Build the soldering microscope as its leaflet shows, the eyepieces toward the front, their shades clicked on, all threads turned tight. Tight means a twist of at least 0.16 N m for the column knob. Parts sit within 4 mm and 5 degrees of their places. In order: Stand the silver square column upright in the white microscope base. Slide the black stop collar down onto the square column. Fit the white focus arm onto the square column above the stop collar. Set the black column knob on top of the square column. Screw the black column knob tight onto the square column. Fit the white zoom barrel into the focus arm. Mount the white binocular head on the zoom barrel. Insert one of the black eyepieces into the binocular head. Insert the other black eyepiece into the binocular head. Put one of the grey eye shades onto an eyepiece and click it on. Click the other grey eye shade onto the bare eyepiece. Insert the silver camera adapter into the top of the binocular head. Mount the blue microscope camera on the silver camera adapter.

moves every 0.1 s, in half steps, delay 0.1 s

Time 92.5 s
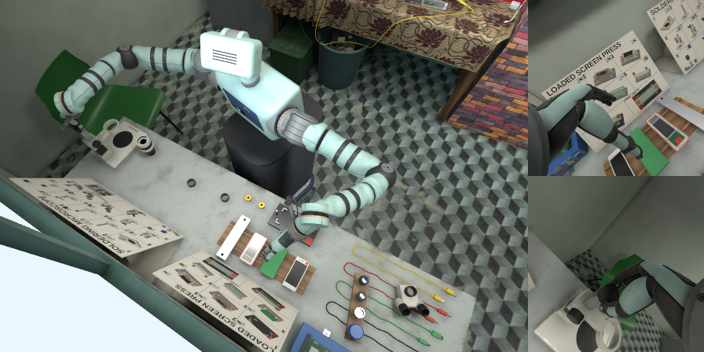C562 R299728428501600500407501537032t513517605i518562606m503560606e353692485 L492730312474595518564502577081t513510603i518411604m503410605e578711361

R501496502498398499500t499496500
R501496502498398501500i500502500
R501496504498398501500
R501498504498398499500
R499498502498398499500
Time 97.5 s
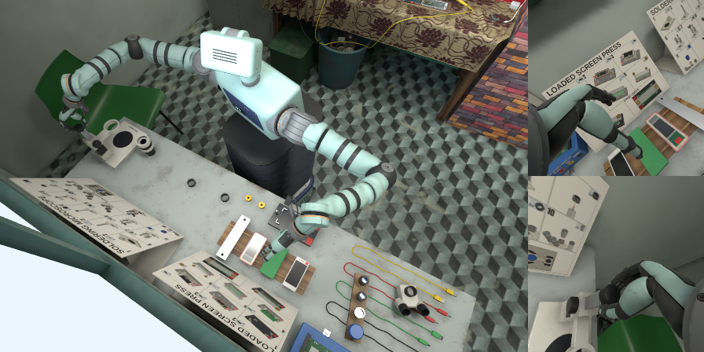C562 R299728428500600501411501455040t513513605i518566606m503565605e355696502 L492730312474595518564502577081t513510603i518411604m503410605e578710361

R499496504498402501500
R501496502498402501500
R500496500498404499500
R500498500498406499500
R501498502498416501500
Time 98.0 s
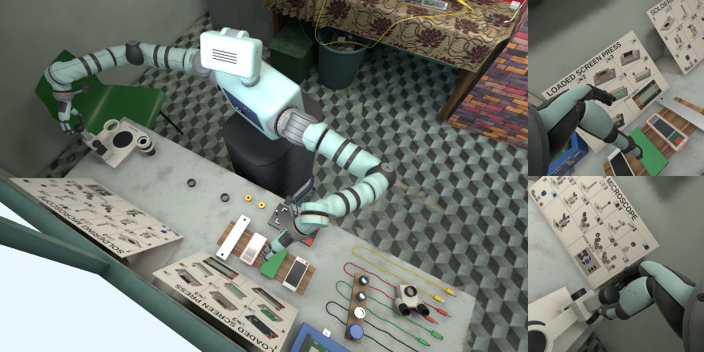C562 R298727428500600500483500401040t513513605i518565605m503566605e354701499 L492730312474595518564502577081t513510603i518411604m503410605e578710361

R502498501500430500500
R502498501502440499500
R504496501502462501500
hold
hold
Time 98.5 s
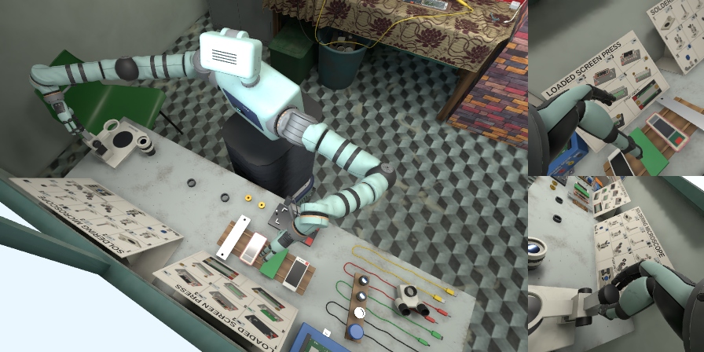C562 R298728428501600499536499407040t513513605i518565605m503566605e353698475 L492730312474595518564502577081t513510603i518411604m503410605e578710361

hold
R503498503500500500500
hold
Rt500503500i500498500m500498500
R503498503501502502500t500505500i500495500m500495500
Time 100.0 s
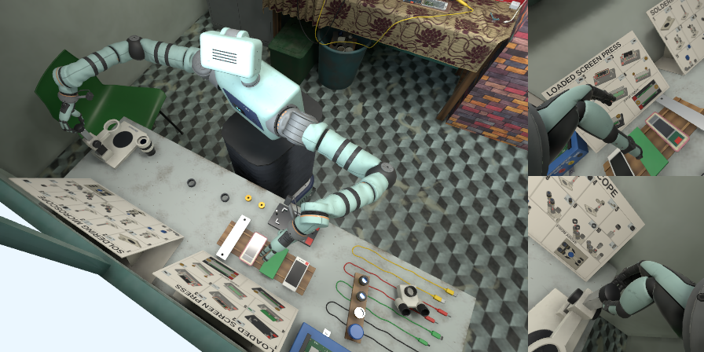C562 R298728429500600501436501423025t512521604i518560605m503559605e355699504 L492730312474595518564502577081t513510603i518411604m503410605e578710361

R502496499498596501500t503514496i499490498m500496499
R502496499498596501500t503510498i499492499m501497500e493482458
R500498500501598502500t503507499i499494499m501498500
R501498502501598502500t503505499i499495499
R502498499500598500500t502506499m500498499
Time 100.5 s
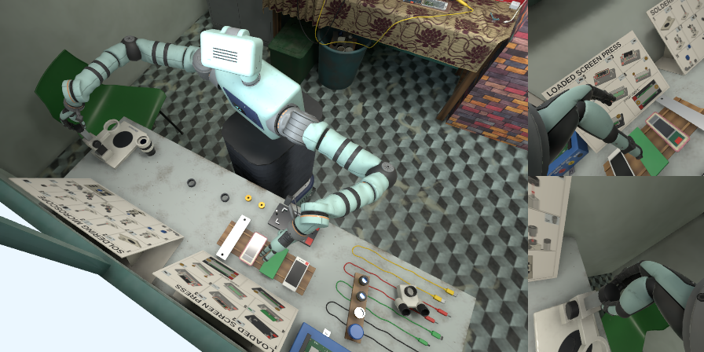C562 R299728428500600499400500505027t513520604i518561605m503559605e354694497 L492730312474595518564502577081t513510603i518411604m503410605e578710361

R500498500502598499500t502508498i499493498
R500496500502592501500t502511497i499491498m500497499
R500494500502558501500t502516496i500489498m500496499
R501494502502522501500t503520495i500486497m500495499
Rt503519495i500487497
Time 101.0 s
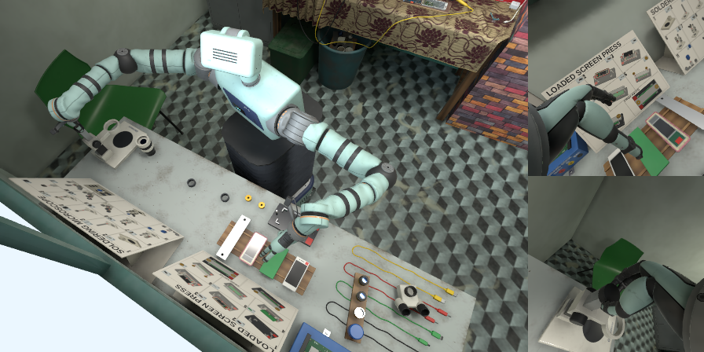C562 R298728428500600500429500570027t513520604i518560605m503558605e354691477 L492730312474595518564502577081t513510603i518411604m503410605e578710361

Rt502514497i499490498m501497499
Rt502511497i499492498
Rt502510498i499493498m501498499
R502496501500496500500t501506499i499496499m500499499
R502496501500486500500t500501500i500499500m499499500
R501496504500466500500t500499500i500501500m499500500
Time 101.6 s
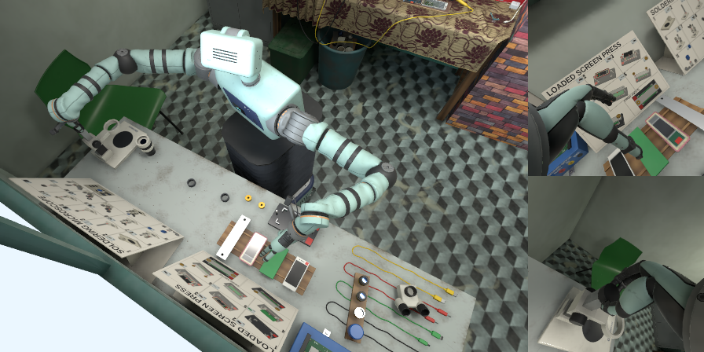C562 R299728428499600500428499570027t513520604i518560605m504559605e354691477 L492730312474595518564502577081t513510603i518411604m503410605e578710361

R501498504499434498500t500499500i501501500m500501500
R501498504499410498500t499498500i500502500m500502500
R501498504498402501500t500498500i500502500m500503500
R501498504498402501500t499494500i500505500m500506500
R501496502500402500500t500496500i500504500
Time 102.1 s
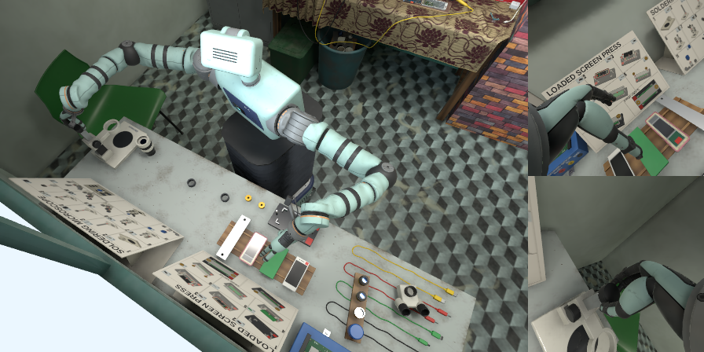C562 R299728428500600501401500511032t513517605i518563605m503561605e353694494 L492730312474595518564502577081t513510603i518411604m503410605e578710361

R501496502500402500500i500502500
R501498502498402499500e507506533
R501498502498402499500
R501496502498404499500
R499496502499404498500
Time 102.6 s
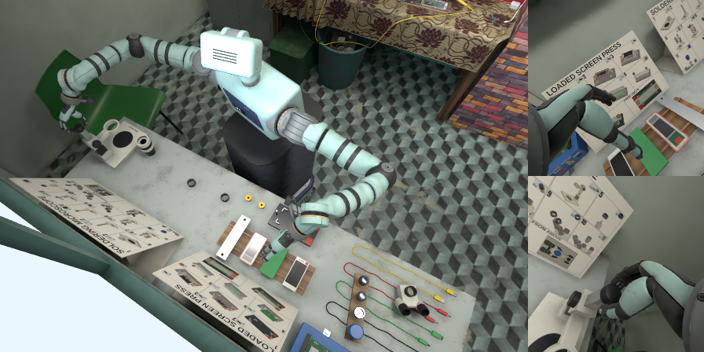C562 R299728428499600501432500426040t513513605i518566605m503566605e355697505 L492730312474595518564502577081t513510603i518411604m503410605e578710361

R501498502499402498500
R502498501498408501500
R502498501500418500500
R500498500502426499500
R504498499502450499500
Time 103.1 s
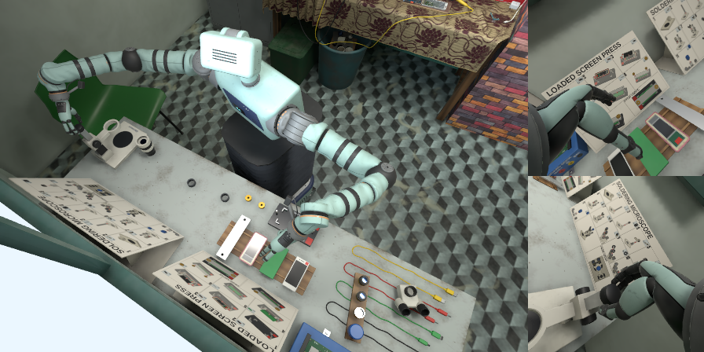C562 R298728429500600500514500401040t513513605i518566605m503566605e352702488 L492730312474595518564502577081t513510603i518411604m503410605e578710361

R508496500502480501500
R505496503502496501500
hold
R503498503
Rt500502500i499499500m501499500
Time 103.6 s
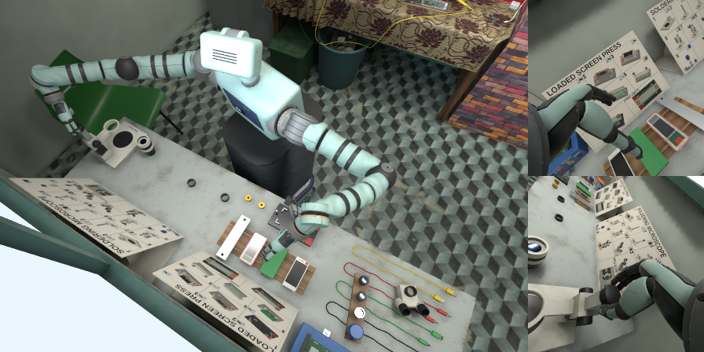C562 R298728428500600500536500407040t513513605i518566605m503566605e353698475 L492730312474595518564502577081t513510603i518411604m503410605e578710361

R502496501500502500500t500506500i499495500m501495500
R503496503500504500500
R503498503500512500500t500505500i500495500m500495500
R503498503500522500500t500501500i500499500m499500500
R503496503498546501500t501514497i500491498m500497499
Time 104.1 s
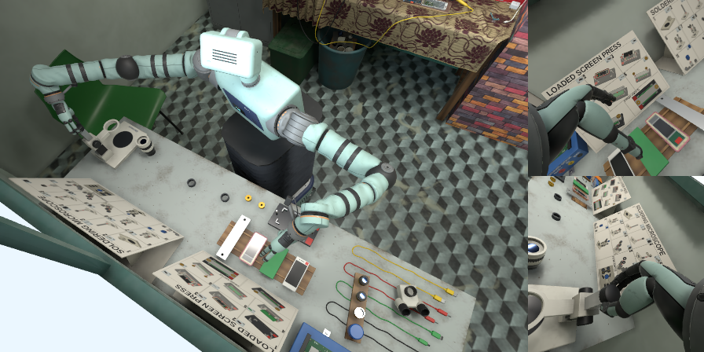C562 R298728428500600501532501405031t513518605i517562605m504561605e353699478 L492730312474595518564502577081t513510603i518411604m503410605e578710361

R503496503498576501500t503528490i500483495m500492497
R503498503498592501500t504534485i499478492m501488496
R503496503498596501500t504529488i499480494
R502496501498596501500t504528489
R502496499498596501500t503525491i500482495m500489497
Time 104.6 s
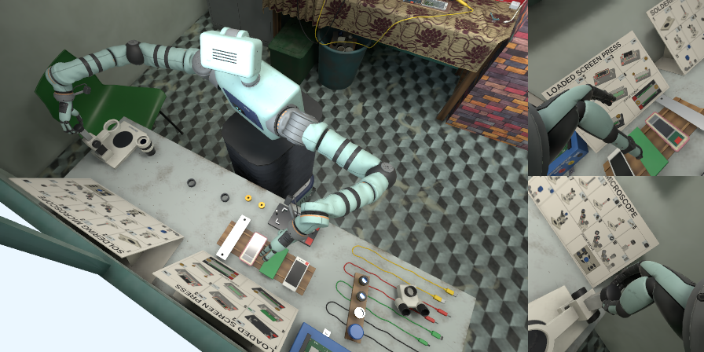C562 R299728428499600501463501407026t512522604i518560605m504561605e354700502 L492730312474595518564502577081t513510603i518411604m503410605e578710361

R502496501498596501500t503521493i499485496m500492498
R501498502498596501500t502516496i499489498m500494499
R501498502498596501500t502511497i498492498m500495499
R501498502500598500500t502507499i499494499m500497500e491484444
R501498502500598500500t502505499i499496499
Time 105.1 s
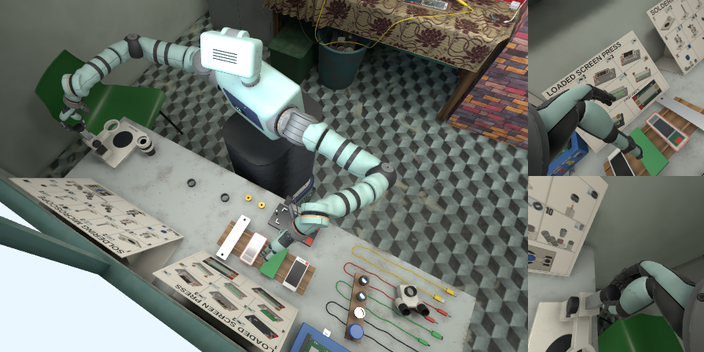C562 R299728428500600500404500474027t512521604i518560605m503561605e355695501 L492730312474595518564502577081t513510603i518411604m503410605e578710361

R501498502500596500500
R501498502502596499500t502509498i499494499m501496499
R501498502504596499500t502511497i499493498
R501496502502566501500t502515496i499491498m500495498
R502496501502526501500t501516496i500490498m500494498
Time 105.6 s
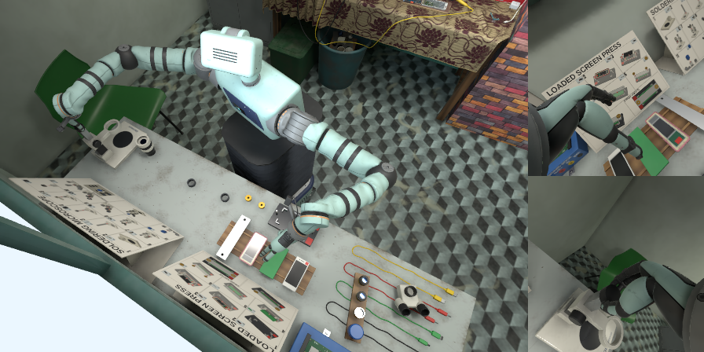C562 R298728428500600499416501554028t513520604i518560605m503560605e353691480 L492730312474595518564502577081t513510603i518411604m503410605e578710361

Rt502518495i500488497
Rt502519495m501493498
Rt501516495i499489497m500494498
R501496502500494500500t501507498i499495499m500497499
R501496502500484500500t500499500i500501500m499500500
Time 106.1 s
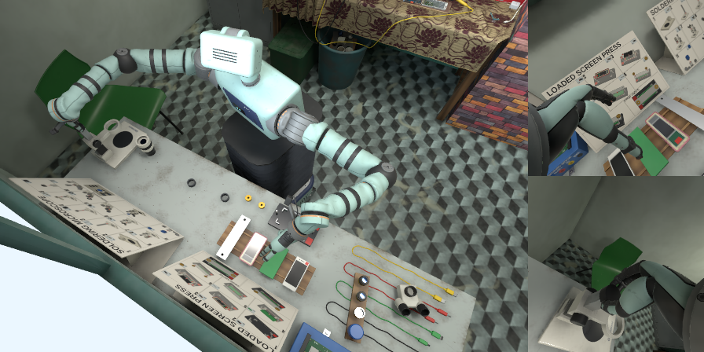C562 R298728428499600500429500570027t513520604i518559605m503560605e354690477 L492730312474595518564502577081t513510603i518411604m503410605e578710361

R503498503500456500500t500499500m500501500
R503498503500424500500t499499500i500502500m500502500
R501496504500406500500t499498500i500502500m501503500
R501496504499402498500t499496500i500504500m500504500
R501496504499402498500t499495500i500504500m500504500
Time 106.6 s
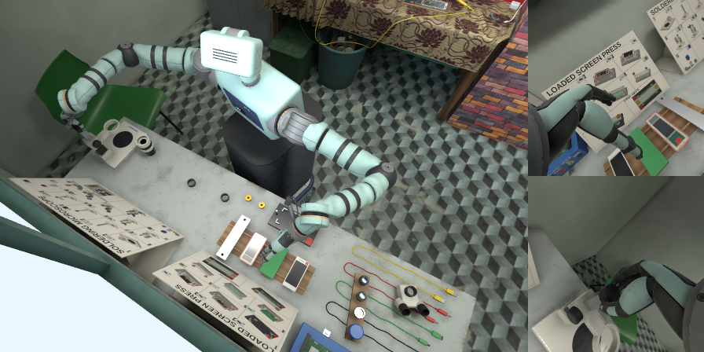C562 R299728428499600501403499525032t514518604i518563605m503562605e353693490 L492730312474595518564502577081t513510603i518411604m503410605e578710361

R501496502498402501500i500503500
R501496502498402501500i500501500
R501496502498402501500
R499496504498402499500
R499498502499402498500
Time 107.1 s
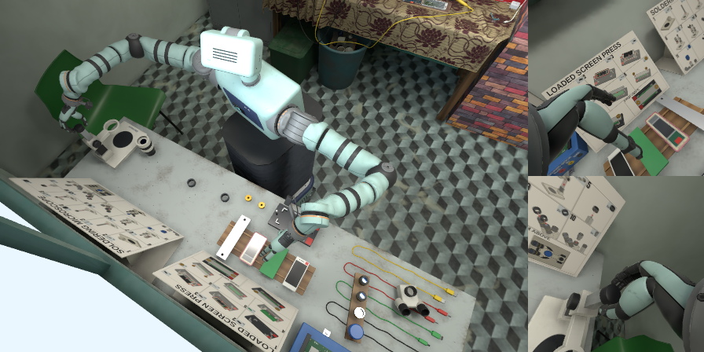C562 R299728428499600501423500436040t513513604i518566605m503566605e355697505 L492730312474595518564502577081t513510603i518411604m503410605e578710361

R501498502498402501500
R501498502498402499500
R501498502500410500500
R502498499500422500500
R502496499502432499500
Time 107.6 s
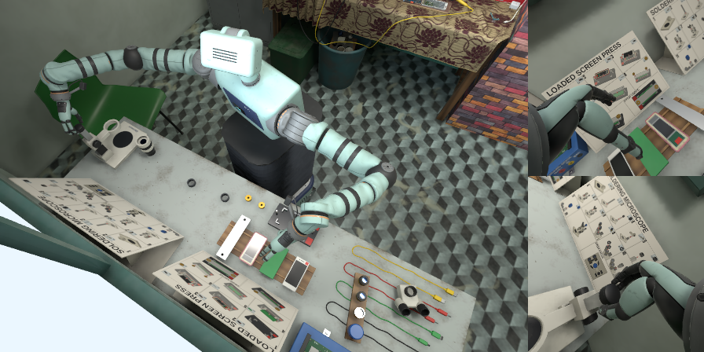C562 R298728429500600500504500400040t513513604i518566605m503566605e353702492 L492730312474595518564502577081t513510603i518411604m503410605e578710361

R504496501502458501500
R508496500502486501500
hold
hold
hold
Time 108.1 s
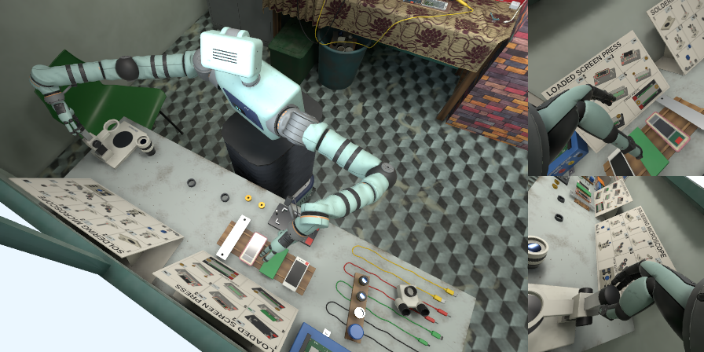C562 R298728428500600500536500407040t513513604i518566605m503566605e353698476 L492730312474595518564502577081t513510603i518411604m503410605e578710361

hold
R502496501500502500500t500505500i500495500m501495500
R503496503500506500500
R503498503500514500500t500505500i500495500m500495500
R503498503500528500500t500504500i500496500m500496500
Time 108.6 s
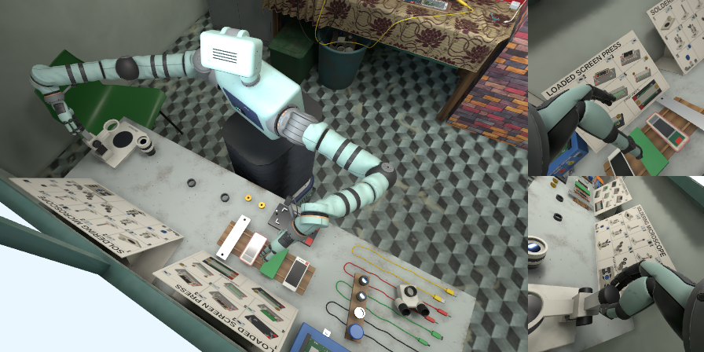C562 R298728428500600500534500406034t513516604i518562605m504562605e353699477 L492730312474595518564502577081t513510603i518411604m503410605e578710361

R501496504500556500500t500504500m500499500e501514589
R501496504498584501500t502518495i499488497m500495498
R503498503498594501500t504531488i499479493m500491496
R504496501496596501500t504532487i499479492m500490496
R504496501496596501500t504529489i499478493m500489497
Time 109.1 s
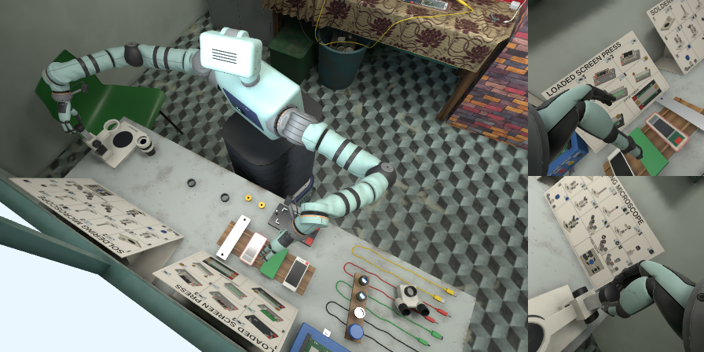C562 R298728428500600502475501403026t512521604i518560605m503559604e354700499 L492730312474595518564502577081t513510603i518411604m503410605e578710361

R502496501498596501500t504525491i499481494m501491497
R502496499498596501500t505521493i499484495m501492498
R500496500498596501500t504516496i499488497m501495499
R501496502498598501500t504511497i499491498m500496499
R500498500500598500500t503508499i499493499m500497500
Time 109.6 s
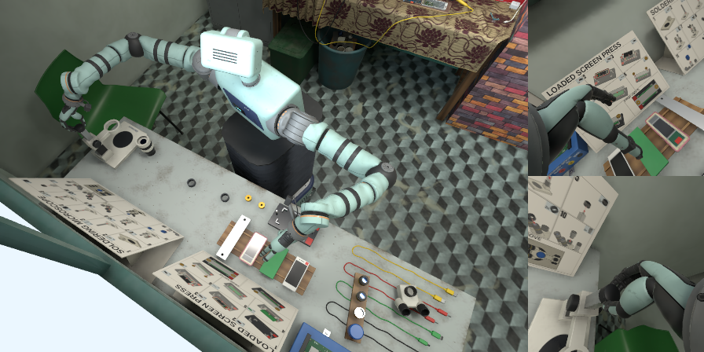C562 R299728428500600500408500461026t512520604i518560605m504559605e355694503 L492730312474595518564502577081t513510603i518411604m503410605e578710361

R500496500501598502500t503506499i499494499m500498500
R502496499501598502500t502507499i499493499
R502498501502598501500t502509498
R501498502502590501500t502510498i500492498m500497499
R500496500502556501500
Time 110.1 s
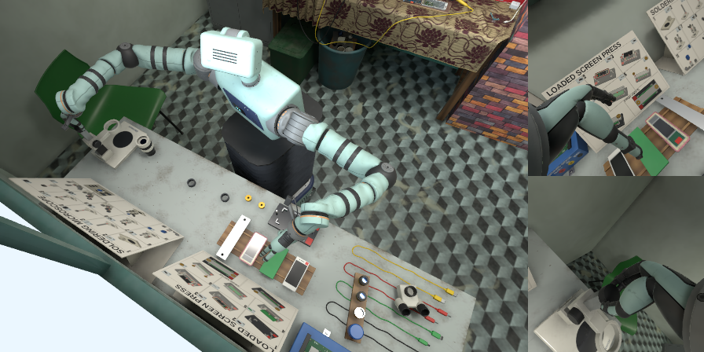C562 R299728428500600499414501551028t513519604i518560606m504559605e353692484 L492730312474595518564502577081t513510603i518411604m503410605e578710361

Rt502511498i500491498
R501496504
Rt502509498i499492498
hold
Ri499493498
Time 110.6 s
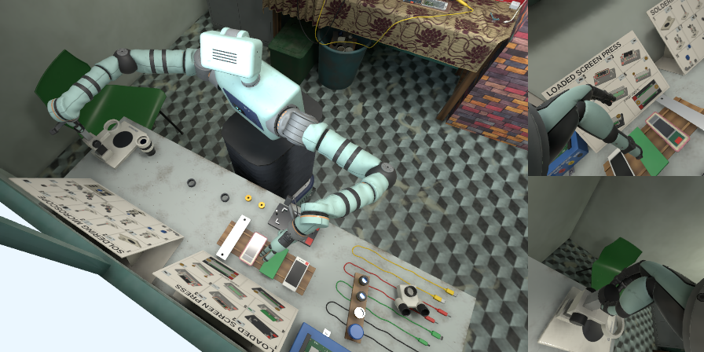C562 R298728428500600500429500570027t513519604i518560605m504559605e354690476 L492730312474595518564502577081t513510603i518411604m503410605e578710361

R502496501500496500500t501505499i500496499m500499499
R502496501500486500500t500501500i501500500m500501500
R501496504500462500500t500499500i500501500
R501498504500430500500t500498500i500501500m500502500
R501498504498410501500t499498500i500502500m500502500e498512579
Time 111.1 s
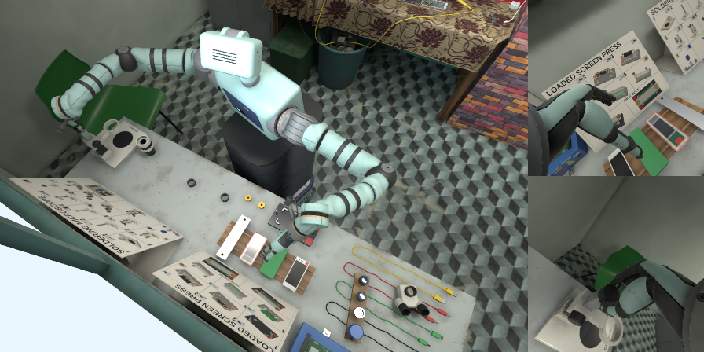C562 R299728428500600501415500553030t513518604i518561605m503560605e353691481 L492730312474595518564502577081t513510603i518411604m503410605e578710361

R501496504498404501500t500497500i500503500m500503500
R501496504500402500500t500495500i500504500m500505500
R501496502499402498500t500496500
R501498502499402498500
R501498502498402499500
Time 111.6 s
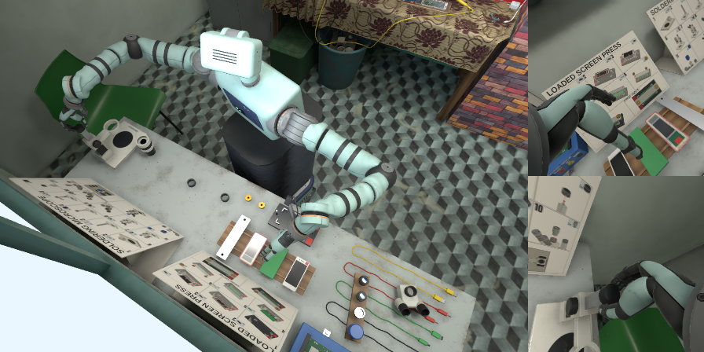C562 R299728428500600501407500464039t513513604i518565605m503565605e355694501 L492730312474595518564502577081t513510603i518411604m503410605e578710361

R501496502498402499500
R499496502498402501500
R499498502498402501500
R501498502499404498500
R502498501499408498500
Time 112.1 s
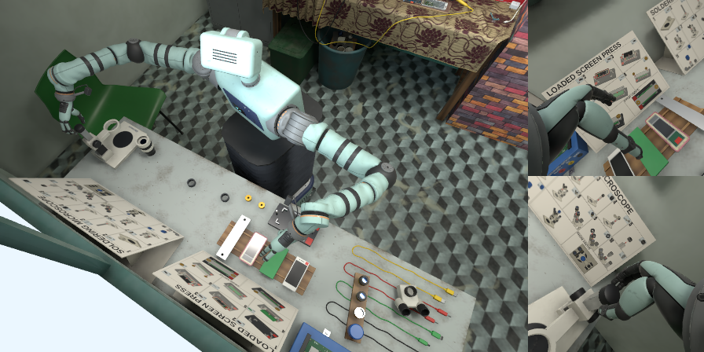C562 R298728429499600501474500403040t513513604i518566605m503566605e354700502 L492730312474595518564502577081t513510603i518411604m503410605e578710361

R502498499500418500500
R500496500501428502500
R504496501502454501500
R509498502502482499500
R505496503
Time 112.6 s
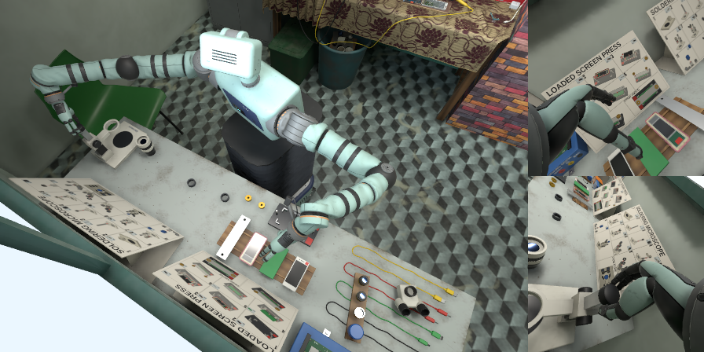C562 R298728428499600499535499406040t513513604i518566605m503566605e353699477 L492730312474595518564502577081t513510603i518411604m503410605e578710361

hold
hold
R502498501502502501500t500503500i499498500m500499500
R503498503502506501500t500506500i499495500m500495500
R503496503500514500500
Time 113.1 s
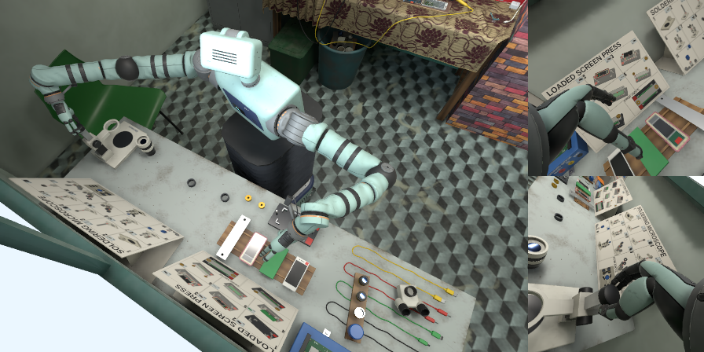C562 R298728428499600500535501406039t513514604i518565605m503565605e353699476 L492730312474595518564502577081t513510603i518411604m503410605e578711361

R503496503498528501500t500505500i500495500m500495500
R503498503498556501500t500501500i500499500m500500501
R503498503499584498500t501515497i500490498m500496499e509504603
R503496503498594499500t503529490i499481494m500491497
R503496503498596501500t504535485i499477491m500488495
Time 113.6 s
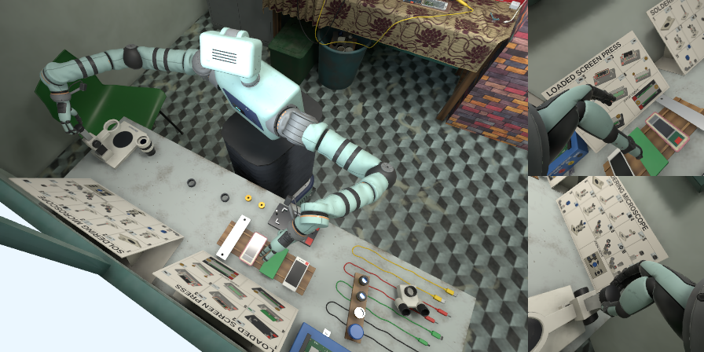C562 R298728428500600501484501401028t512520604i518560605m503561605e353701495 L492730312474595518564502577081t513510603i518411604m503410605e578710361

R502498501498596501500t504529488i499479493m501490496
R502496499498596501500t503527490i500480494m501489497
R501496502498596501500t503523492i500483495m501491497
R501496502499596502500t502519494i499486496m500493498
R501496502499598502500t502513497i498490498m500495499
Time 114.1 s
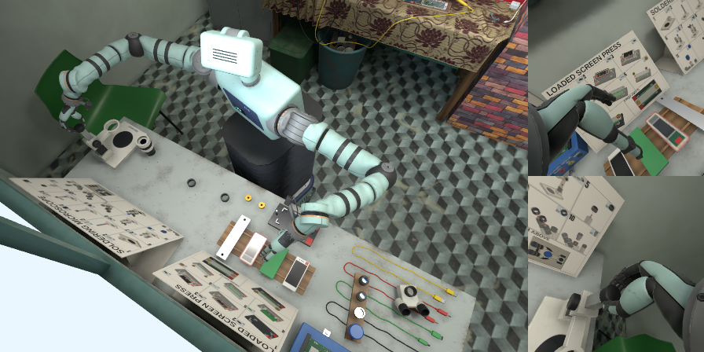C562 R299728428501600500412501453026t512521604i519559605m503560605e356695504 L492730312474595518564502577081t513510603i518411604m503410605e578710361

R501496502500598500500t502509498i498493498m500496499
R501496502500596500500t502507499i499494499m501497500
R501498502502596501500t502505499i499495499m501498499
R501498502502598501500t502506499e500482407
R502496501502590501500t502510498i499493499m500497499
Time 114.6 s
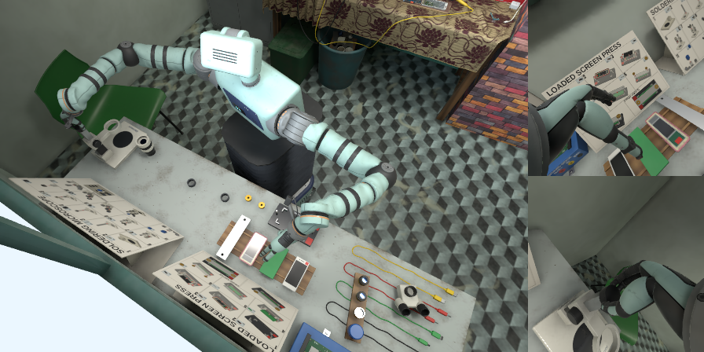C562 R298728428500600499406500534028t512519604i518560605m503560605e353693489 L492730312474595518564502577081t513510603i518411604m503410605e578710361

R502496501502554501500t502514497i499490498m500496499
R501496502502518499500t502518495i499487497m500494499
R501496504500504500500
Rt502516496i500489497
Rt502515496i500490497m500495498
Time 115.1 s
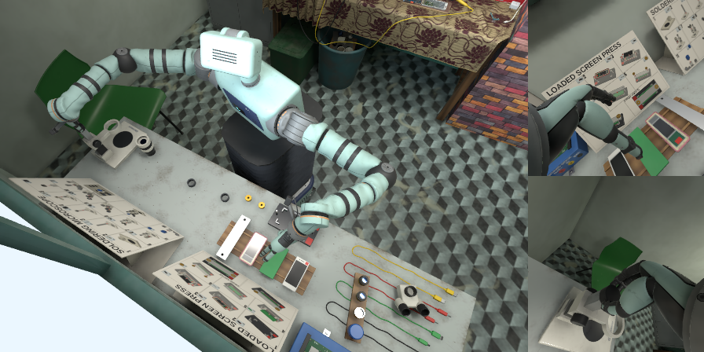C562 R298728428499600500429500571027t513520604i518559605m503560605e354690477 L492730312474595518564502577081t513510603i518411604m503410605e578710361

R502496501500498500500t501510498i500493499m500497499
R502496501500490500500t500504500i499498500m500499500
R501496504500476500500t500499500i499500500m500501500
R501498504500446500500i499501500m500501500
R501498504500418500500t499498500i500502500m500502500
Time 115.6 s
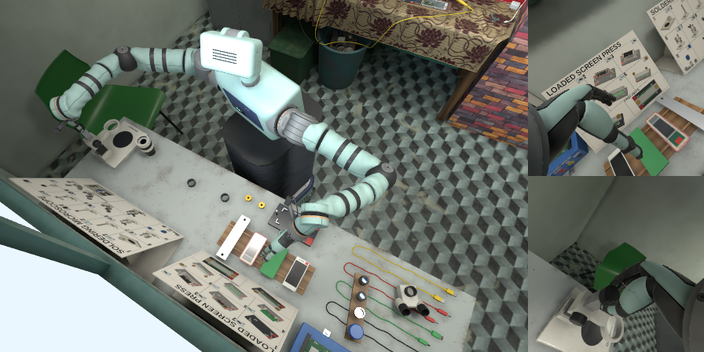C562 R298728428500600500419500559029t514519605i518561606m503560605e354690479 L492730312474595518564502577081t513510603i518411604m503410605e578710361

R501496504500406500500t499498500i500502500m500503500
R501496504500402500500t499495500i500505500m500505500
R501498502500400500500
R501498502499402498500i500502500
R501496502498402499500
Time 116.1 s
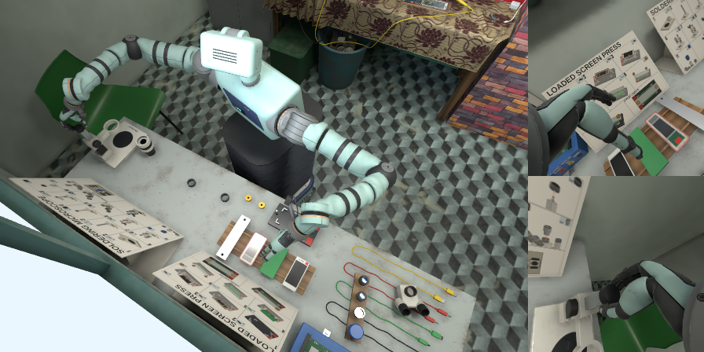C562 R299728428500600501404500473039t513514605i517566606m503566605e354694499 L492730312474595518564502577081t513510603i518411604m503410605e578710361

R501496502498402501500
R501496504498402501500
R499496504498402499500
R499498502499404498500
R500498500499406498500
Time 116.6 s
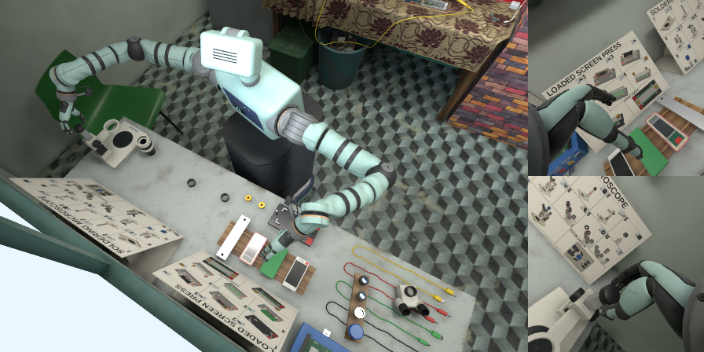C562 R298728429499600501466501406040t512513605i517566606m503566605e355699503 L492730312474595518564502577081t513510603i518411604m503410605e578710361

R502498499500414500500
R502498499500422500500
R504496501500438500500
R506496500502468501500
R504496501502492501500
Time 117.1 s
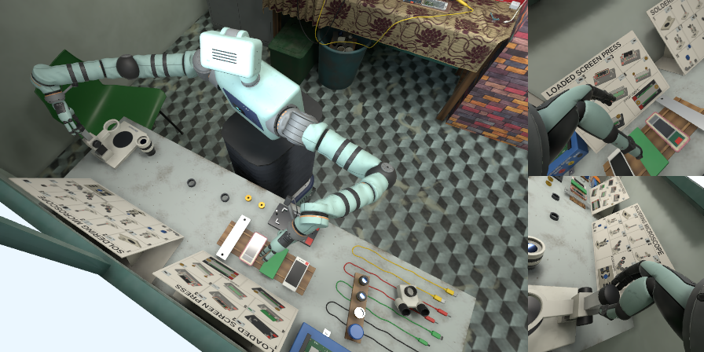C562 R298728428500600499535499406040t512513605i517565606m503566605e353699479 L492730312474595518564502577081t513510603i518411604m503410605e578710361

hold
hold
R503498503
hold
hold
R503500503500502500500t500506500i500495500m501495500
